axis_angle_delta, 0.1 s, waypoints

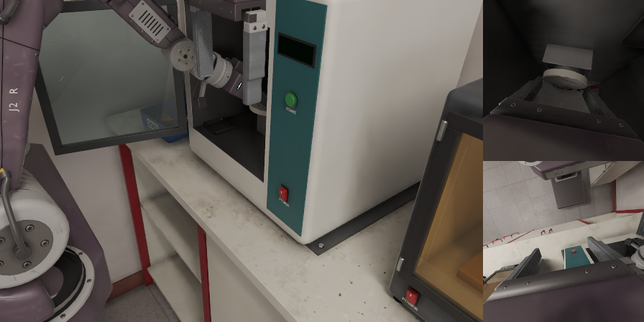R 380 -148 1291, 0 0 -100, 0 100 0, 110. L 661 100 1100, 82 -12 -56, 14 99 0, 96. Camera 82 -604 1506, 49 68 -54, 82 -58 0

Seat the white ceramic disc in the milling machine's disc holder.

right position: 0.0 0.0 0.0
left position: 6.1 -0.3 0.1; rotation: 0.18 0.92 -0.34 1.1; gripper: 7.9
